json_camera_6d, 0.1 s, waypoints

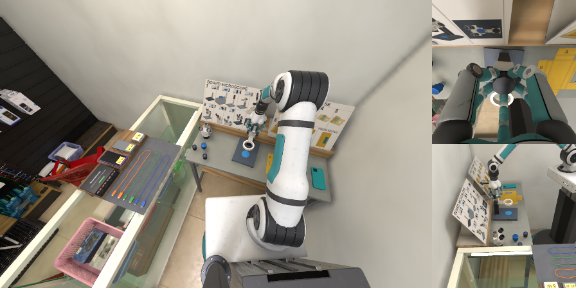R 254 -102 960, 0 57 82, 30 78 -54, 37, tips 0 -26 146, 24 -8 147, 16 21 146, -16 21 146, -26 -8 146. Base. Camera 927, 0 -57 -82
{"arm": {"position": [0.254, -0.102, 0.960], "rotation": [0.955, -0.246, 0.168, 0.298, 0.785, -0.544], "gripper": 0.037, "thumb": [0.000, -0.026, 0.146], "index": [0.024, -0.008, 0.147], "middle": [0.016, 0.021, 0.146], "ring": [-0.016, 0.021, 0.146], "little": [-0.026, -0.008, 0.146]}, "base": [0.000, 0.000, 0.000]}

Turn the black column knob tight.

{"arm": {"position": [0.254, -0.103, 0.958], "rotation": [0.977, -0.177, 0.120, 0.213, 0.802, -0.557], "gripper": 0.022, "thumb": [0.000, -0.006, 0.135], "index": [-0.005, 0.003, 0.129], "middle": [-0.004, -0.002, 0.129], "ring": [0.001, -0.002, 0.129], "little": [0.004, -0.001, 0.128]}, "base": [0.000, 0.000, 0.000]}
